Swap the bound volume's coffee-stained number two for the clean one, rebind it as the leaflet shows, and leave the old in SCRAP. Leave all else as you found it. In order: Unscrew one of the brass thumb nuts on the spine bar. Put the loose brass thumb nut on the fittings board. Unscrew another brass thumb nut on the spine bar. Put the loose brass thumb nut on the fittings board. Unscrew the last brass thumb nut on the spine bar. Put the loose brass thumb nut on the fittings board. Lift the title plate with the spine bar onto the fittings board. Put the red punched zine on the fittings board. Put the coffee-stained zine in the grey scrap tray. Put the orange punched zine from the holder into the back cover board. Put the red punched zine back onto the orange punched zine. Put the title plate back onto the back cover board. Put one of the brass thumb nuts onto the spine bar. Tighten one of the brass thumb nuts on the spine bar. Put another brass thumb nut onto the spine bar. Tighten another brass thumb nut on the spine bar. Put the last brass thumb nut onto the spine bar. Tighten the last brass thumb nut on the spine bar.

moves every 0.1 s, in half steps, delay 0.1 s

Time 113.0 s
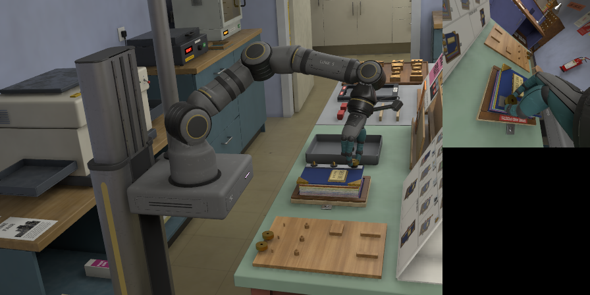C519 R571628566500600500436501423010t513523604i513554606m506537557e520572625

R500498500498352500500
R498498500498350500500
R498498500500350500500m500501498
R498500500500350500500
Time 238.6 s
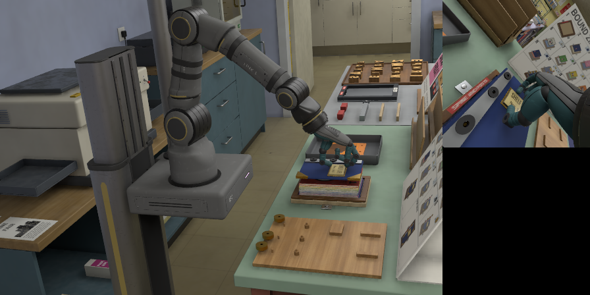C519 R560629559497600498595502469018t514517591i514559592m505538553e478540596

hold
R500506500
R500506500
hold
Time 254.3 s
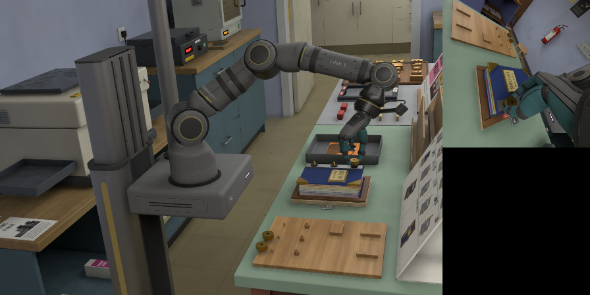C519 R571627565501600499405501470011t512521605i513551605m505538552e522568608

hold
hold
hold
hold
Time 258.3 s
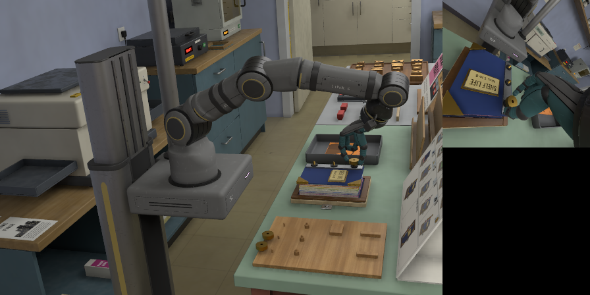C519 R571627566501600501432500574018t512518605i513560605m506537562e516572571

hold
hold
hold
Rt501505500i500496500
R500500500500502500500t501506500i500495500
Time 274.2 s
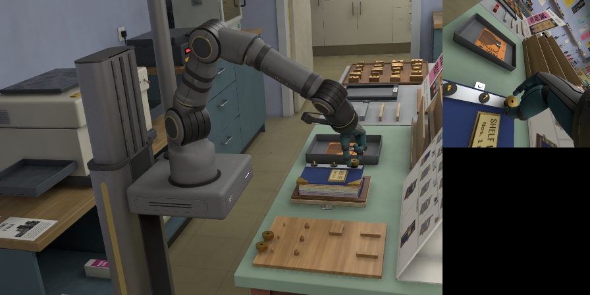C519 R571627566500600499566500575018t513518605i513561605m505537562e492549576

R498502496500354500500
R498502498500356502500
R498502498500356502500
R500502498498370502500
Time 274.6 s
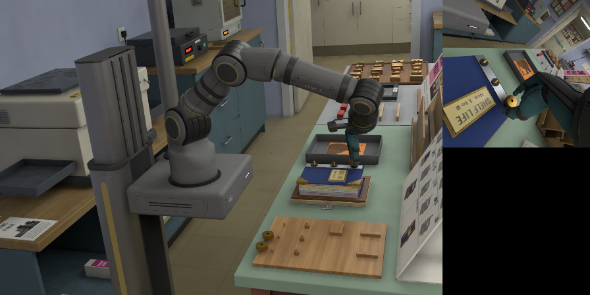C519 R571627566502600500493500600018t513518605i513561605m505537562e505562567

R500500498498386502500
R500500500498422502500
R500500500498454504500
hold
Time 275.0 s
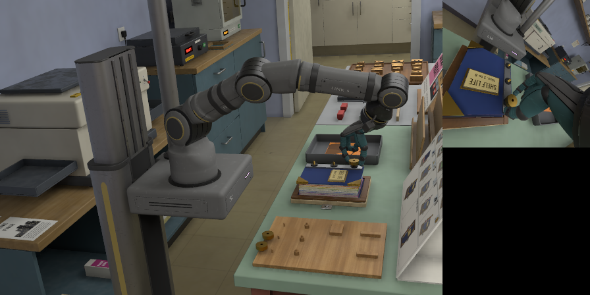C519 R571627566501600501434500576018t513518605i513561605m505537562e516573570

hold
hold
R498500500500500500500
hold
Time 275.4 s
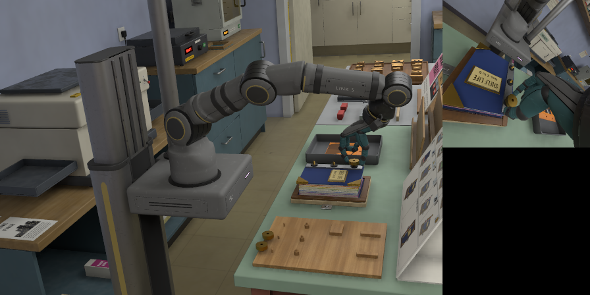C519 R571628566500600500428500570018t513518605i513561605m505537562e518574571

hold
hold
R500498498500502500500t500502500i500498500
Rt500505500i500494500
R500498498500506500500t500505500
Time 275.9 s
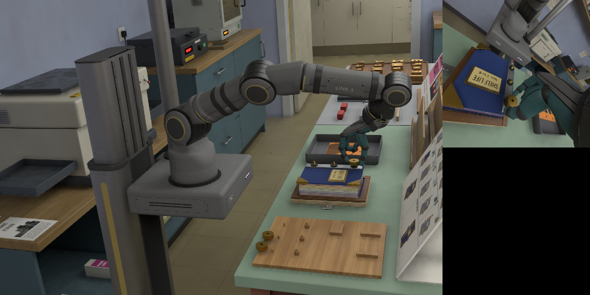C519 R571628566500600500428500570017t513519605i513560605m505537562e517574571

R500500500500508500500t500505500i500494500
R498500500500514500500t500501500i500498500
R500500500500522500500t501505498i501493498
R500498498500542500500t501511497i502488496m500500497
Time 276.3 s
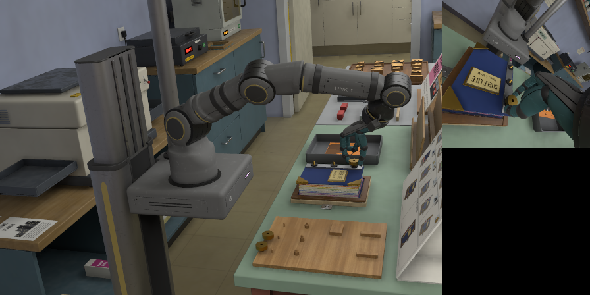C519 R571628566500600500432500573013t512522605i513556606m505537562e517574571

R500498498500566500500t501514496i502486495
R500498498500598498500i502487496
R500498498500626498500m500500497
R500498498502644500500t503513496
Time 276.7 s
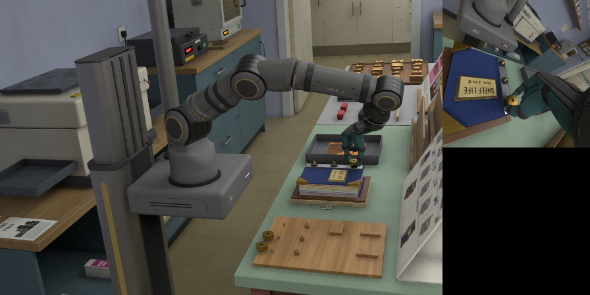C519 R571628566500600499462501593010t511523604i513555605m505537559e513570568

R500498498502654500500m500500497
R498498498502656500500m500500497
R498498500500656500500
R498498498500656500500
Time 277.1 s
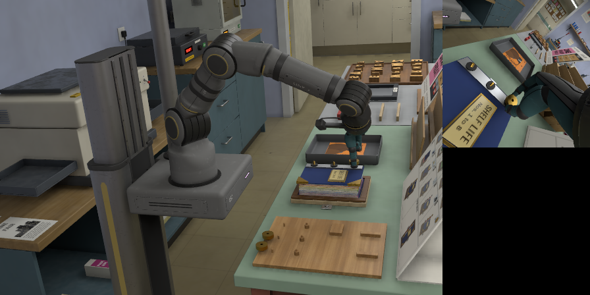C519 R571628566500600500541500591010t512523604i514554605m505537556e498556569

R498498498500656498500t504513497m500500498
R498498498500652498500
R496500498500646500500
R496500498500628500500
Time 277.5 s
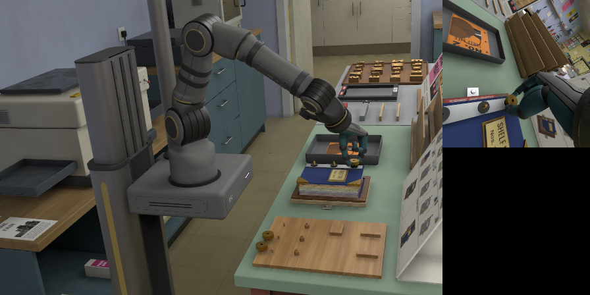C519 R571628566499600500595501531010t512524604i514554605m505537553e487544582

R498498500500608498500
R500498500498590498500
R500498502498580498500e502496548
R502500502498578498500
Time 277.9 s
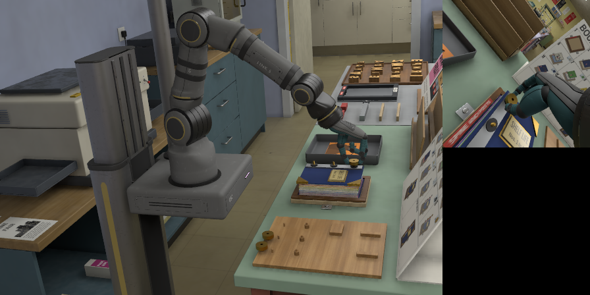C519 R571628566499600501596501472009t513525604i513556605m505537553e483541593

R502498502498582498500e518502547
R502498500498586498500
R502498498498594500500
R502498496496612500500
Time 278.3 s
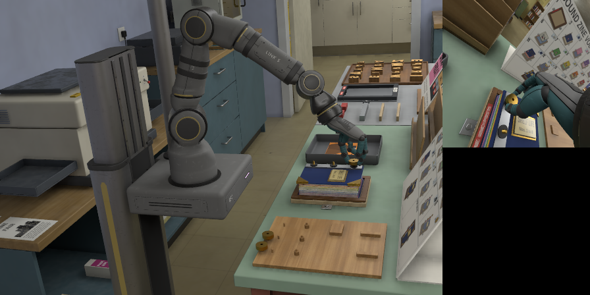C519 R571628566500600502575501434009t513525604i513556605m505537553e484541600

R502498496496632502500
R502498496496648502500e598546556
R502498498496654502500
R502498500496656502500
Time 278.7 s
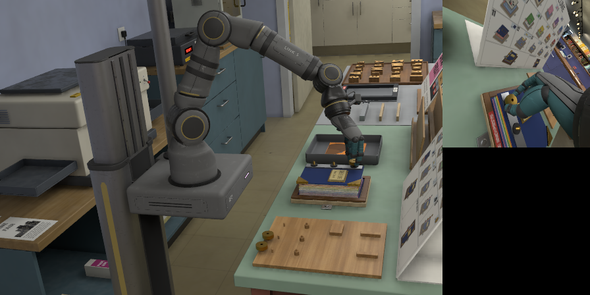C519 R571628566500600502516502401010t513523604i514554605m505537553e494544606

R502498500498656502500
R500500500498656502500
R500500500500648502500
R500500500500626504500
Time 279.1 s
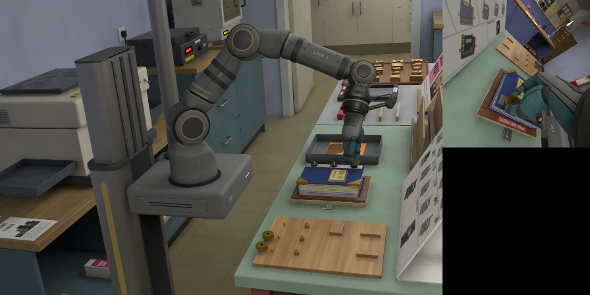C519 R571628566502600500437501423010t512523604i514554605m505537553e511556611

R500500500502604504500
R500500500502588502500
R500500500502574502500
R500498500500550502500
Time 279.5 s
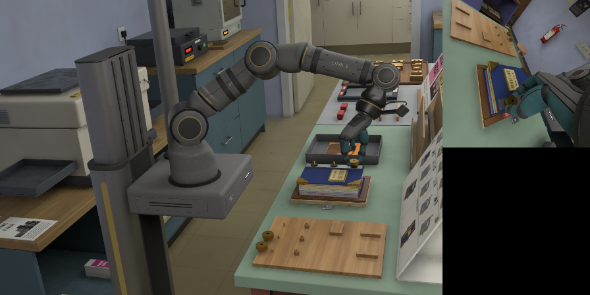C519 R571628566501600500405501470010t512523604i514554605m505537553e522568605

Rt505514496m500501499
hold
hold
hold
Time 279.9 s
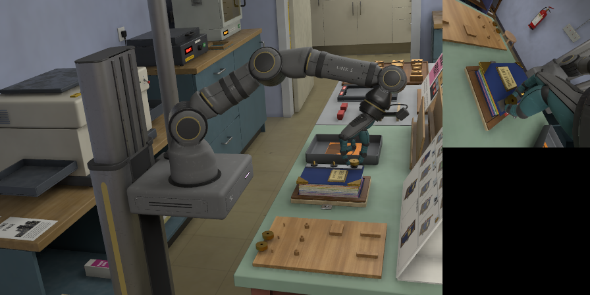C519 R571628566500600500401500486010t513523604i513554605m505538552e525572602

R500500498500486500500t503512497i501490497
R500500498500466500500t501505499i500495499
R500498498500440500500t500499500i501500500
R500498498500418500500i501501500
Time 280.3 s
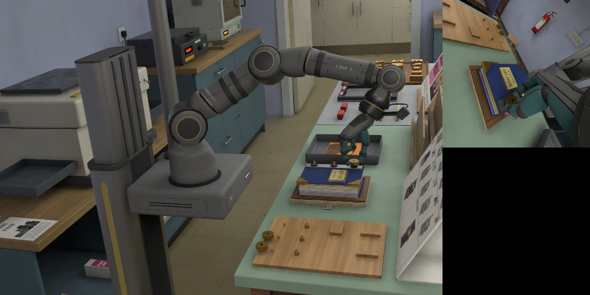C519 R571628566500600500403500477011t514523604i513555605m505538552e524571602

R500498498500394500500t500498500i501501500
R500500500500376500500t500498500i500501500
R498500500500362500500t500497500i500503500
R498498502500356500500i500502500
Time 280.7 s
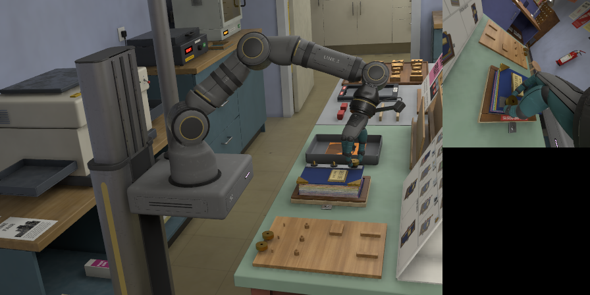C519 R571628565501600500429500429014t514520605i514557605m505538552e517562609

R498498500500354500500t499498500i499502500m500499503
R500500502498352500500m500499505
R500500502498352500500i499501500
R500500502500354500500i500501500m500500505
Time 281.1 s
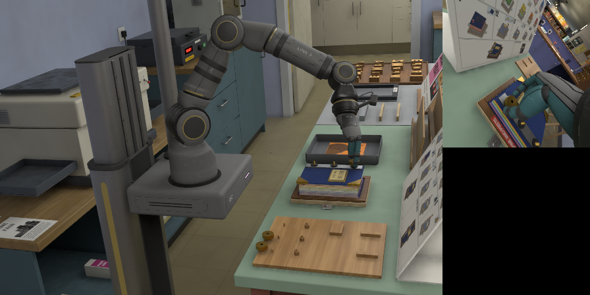C519 R571628565500600500500500400017t513518605i513559605m505537556e502549611

R498500504500362500500i500501500m500500505
R498500502502370500500m500500502
R498500500500384498500m500500502
R500498498500400498500m500500502
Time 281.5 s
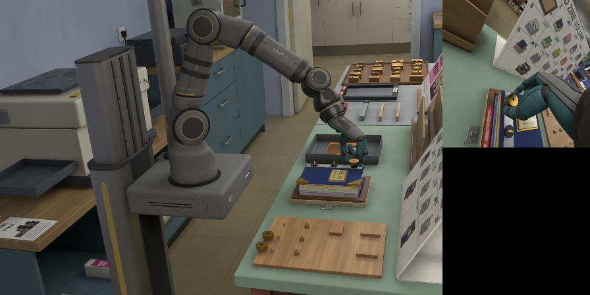C519 R571628566499600501568502427018t513518605i513560605m505537560e488542603

R500496494500414496500
R502496494500424498500e486500457
R502496494500422498500
R502496496500416498500e498506446
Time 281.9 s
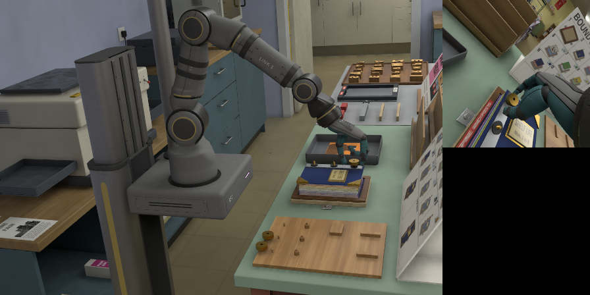C519 R571628566499600500594501466018t513518605i513561605m505537562e483541598

R504496498500408496500
R504496500502396496500
R504496500502380496500
R504496500502366498500
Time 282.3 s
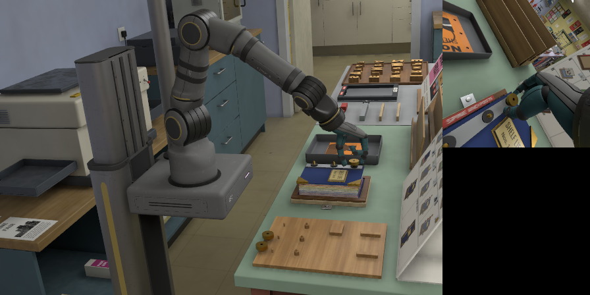C519 R571628566499600499599501515018t513518605i513561605m505537562e484542590

R502498498502358498500
R500500498502354500500
R498500498502354500500
R498502496502354502500
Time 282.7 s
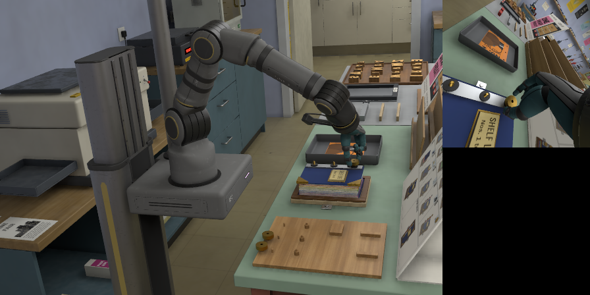C519 R571627566501600499562500579018t513518605i513561605m505537562e492548577

R498502496500354502500
R498502496500354502500e590598466
R498502498500356502500
R498502498500366502500
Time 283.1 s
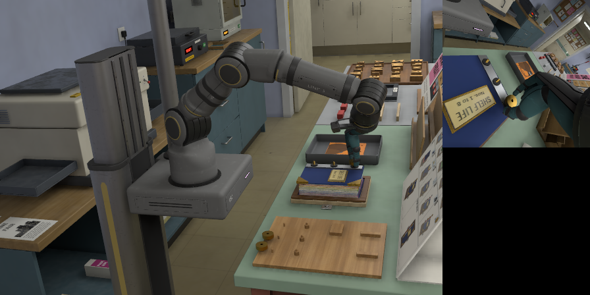C519 R571627566501600500487500599018t513518605i513561605m505537562e504562568

R500502498498382502500
R500500500498414502500
R500500500498448502500
hold
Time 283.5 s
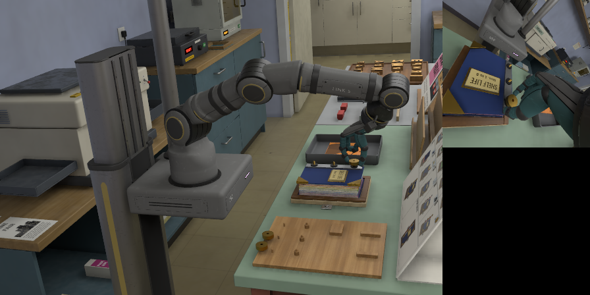C519 R571628566501600501433500574018t513518605i513561605m505537562e516573569

hold
hold
hold
Rt500504500i500496500
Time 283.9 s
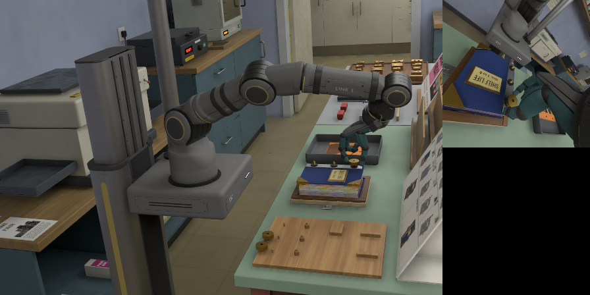C519 R571628566500600500428500570018t513518605i513561605m505537562e517574570

R500500500500502500500t500505500i500495500
R500498500500506500500t500505500i500494500
R500498500500508500500t500505500i500494500
R500498500500514500500t500502500i500498500
R500500500500522500500t500504499i500494499
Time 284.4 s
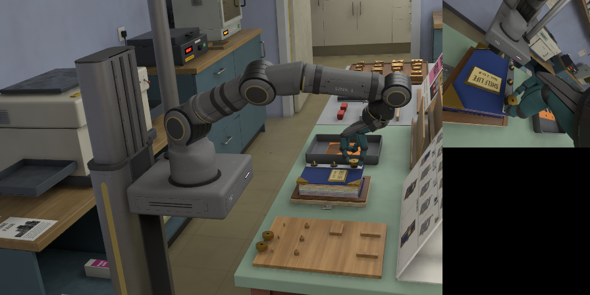C519 R571628566500600500430500571011t513522605i513556606m505537562e517574570

R500500500500542500500t501510497i502490497m500500498
R500500498500566500500t501514496i502486495m500500497
R500498498500598500500
R500498498500626500500t502514496i502485495m500500497
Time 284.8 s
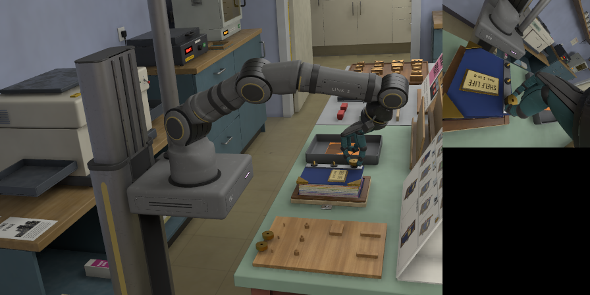C519 R571628566500600500444500583009t513524604i513554606m505537561e515572569

R500498498502644498500t502514496
R500498498502654498500m500500497
R498498498502656498500
R498498498502658500500
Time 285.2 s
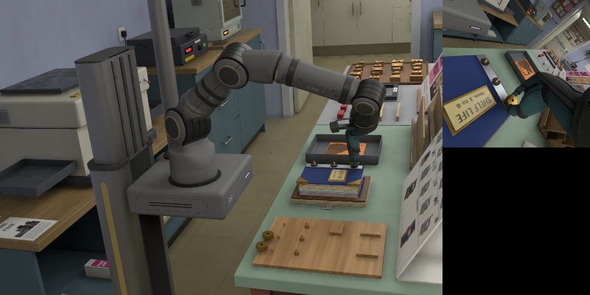C519 R571628566500600500511500599009t513523604i514554605m505537557e502560567

R498498498500656500500i501486496m500500498
R498500498500656500500
R498500498500652500500
R496500498500646500500t503515496m500501498
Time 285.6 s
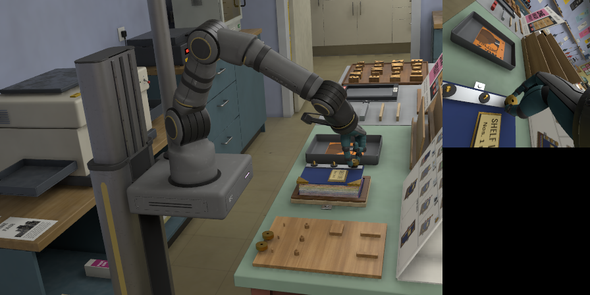C519 R571628566500600500582501558009t512523604i513554605m505537555e489546578

R498500498500626500500
R498500498498606498500
R500500500498588498500e496492556
R500498500498578498500
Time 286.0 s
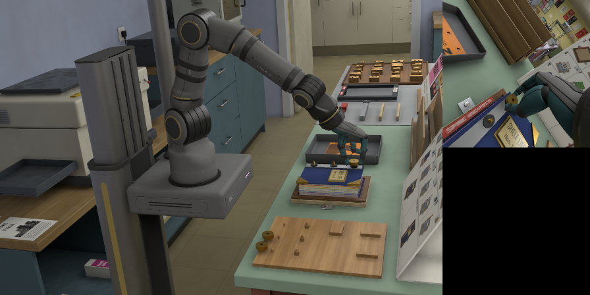C519 R571628566499600500599501489009t513525604i513555606m505538553e483541591

R500500502500578498500e510500546
R500500500500582500500
R502500498498586500500e526506545
R502498496496586500500
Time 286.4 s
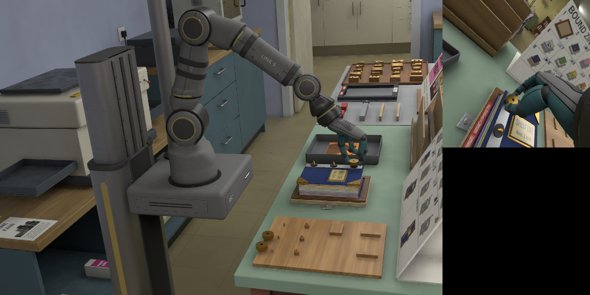C519 R571628566500600502585501448009t513525604i513555606m505538553e484541598

R502498496494584500500
R502498496494576502500
R502498496496562502500
R502498496498546502500
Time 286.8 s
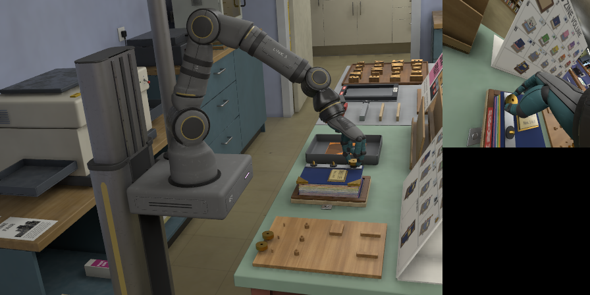C519 R571628566501600501554501416009t514524605i513555606m505538553e488542604

R500498498498534500500
R500500498498528500500
R500500498500526500500
R500500498500530502500t500514496i502485495
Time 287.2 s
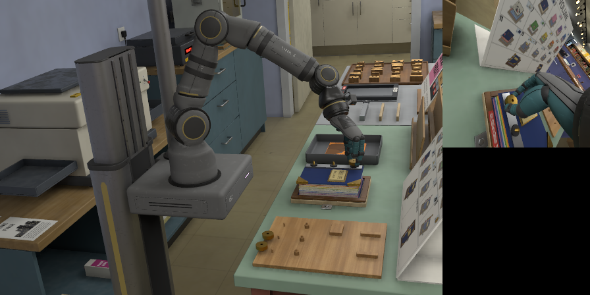C519 R571628566501600500534500406010t513524605i513554606m505538553e492544607

R500500498500544502500
R500500498500558502500
R500500498500570500500
R500500498500574500500
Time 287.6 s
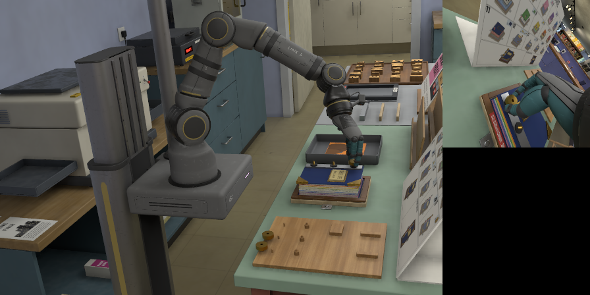C519 R571628566500600500513500401010t512524605i513554606m505538553e497546609

R500500498500576500500
R500500500500578500500
R500500500500578500500
R500500500500578500500t503514496
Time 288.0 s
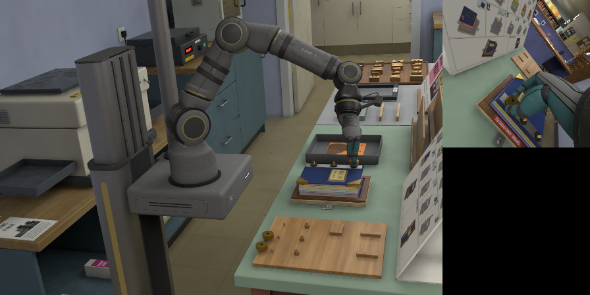C519 R571628566500600500473500404010t511524605i513554606m505538553e505552611

R500500500500576500500
R500498498500576500500
R500500500500576500500
R500500500502576500500t504515496
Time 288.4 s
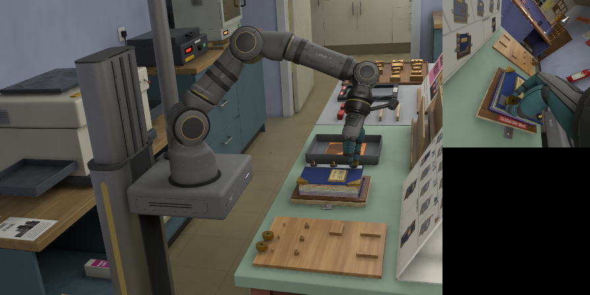C519 R571628566500600500436500423010t511523605i513554606m505538553e514559611

R500500500502578500500
R500498498502572500500
R500500498500558500500
R500498498500544500500t505515496
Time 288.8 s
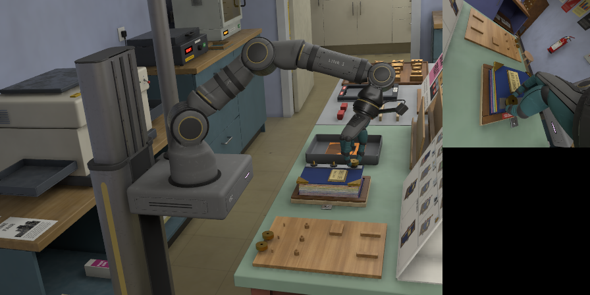C519 R571628566500600500410500456010t511524605i513554606m505538553e521566607

R500500500500532500500
R500500500502528500500
R500498498502526500500t506515496
R500498498502524500500
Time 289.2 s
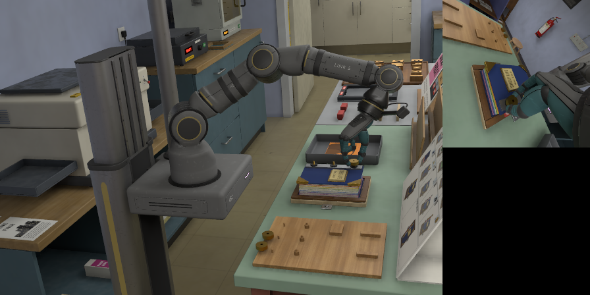C519 R571628566500600500403500476010t510524605i513554606m505538553e524570603

R500500500500498500500
hold
Rt507515496i502486496
hold
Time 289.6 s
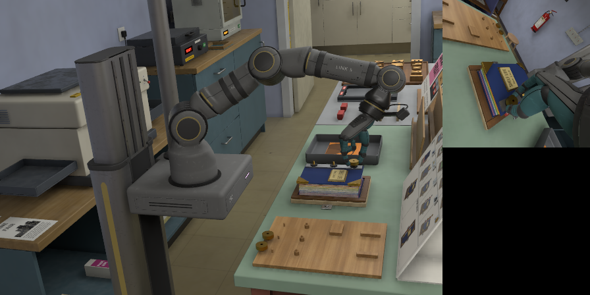C519 R571628566500600500402500480010t511524605i513554606m505538553e524571603

hold
Rt505513496i502488496
Rt502505499i501495499
Rt500499500i500501500
hold
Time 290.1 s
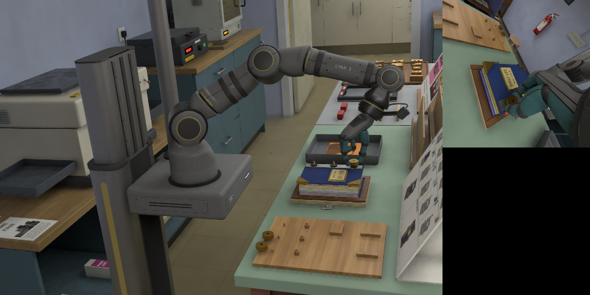C519 R571628566500600500402500478011t512523605i513555606m505538553e524571603

Rt500498500i499501500
Rt501498500i500502500
Rt501495500i500505500
Rt501491500i500510499m500501503
Rt501489500i500511499m500500505
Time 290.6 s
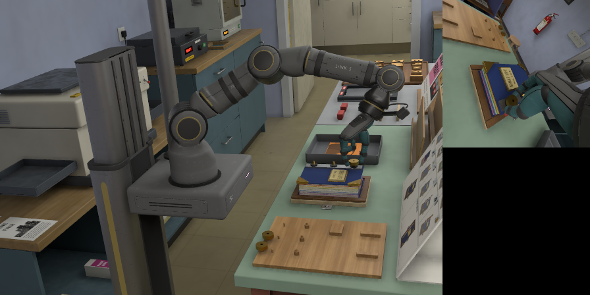C519 R571628566500600500402500478015t512520605i513558606m505538553e524571603

hold
Rm500500505
Ri500501500m500499504
Rm500499504
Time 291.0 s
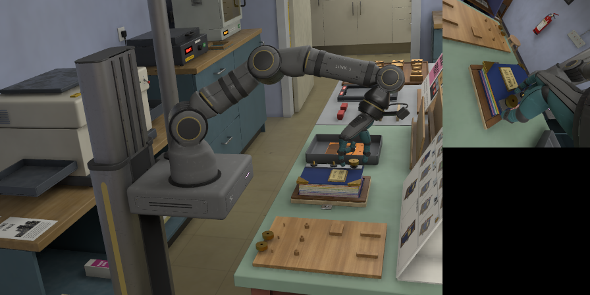C519 R571628566500600500402500478031t513510605i512569605m505538558e524571603

hold
R498498498
R496482496500494500500
R492464490500486500500
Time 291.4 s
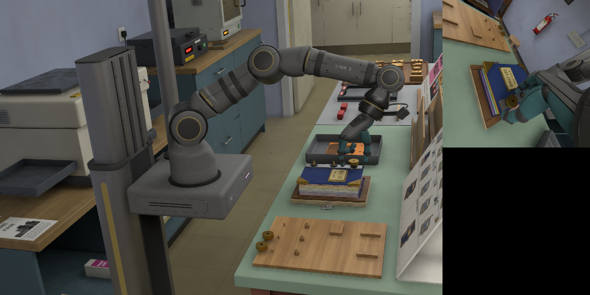C519 R571628566500600500402500478031t513509605i512569605m505537562e524571603

R471460467500468500500
R447468436500452500500
R422484411500438502500
R410494398500432502500
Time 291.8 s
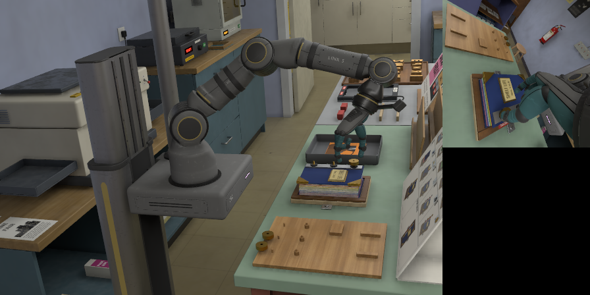C519 R567623560501600500407501462031t513509605i512569605m505537562e520565604

R404498394500428502500
R405500392500428500500
R405500390500426500500
R405500390500428500500
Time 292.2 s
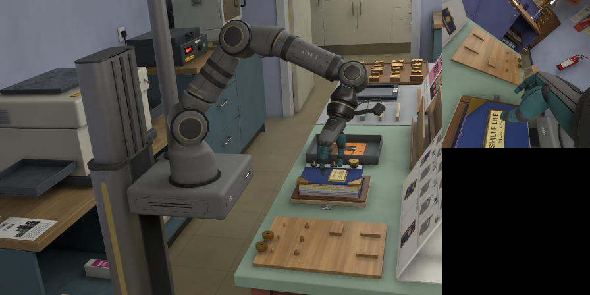C519 R552622544500600500428500431031t513509605i512569605m505537562e508552604

R405502392498426500500
R405502392498428500500
R407502392498428500500
R409502390500428500500
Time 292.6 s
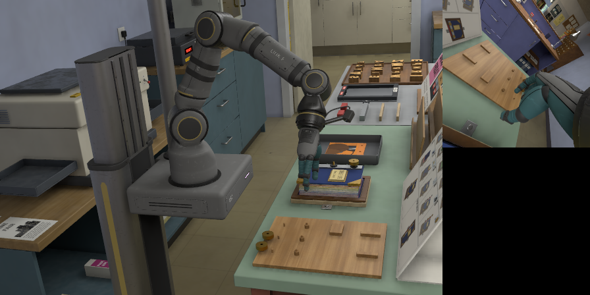C519 R538622527500600500460500408031t513509605i512569605m505537562e493544600

R413508392500430500500
R416514396500434500500
R424524407498438498500
R429534419498444498500
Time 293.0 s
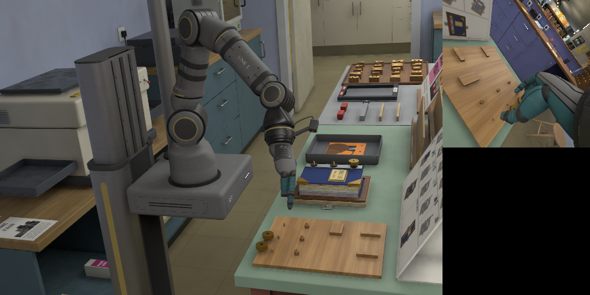C519 R524624511499600502497502400031t513509605i512569605m505537562e484541595

R435542427498448498500
R437550433498452500500
R444546442496458500500
R456540454496466500500
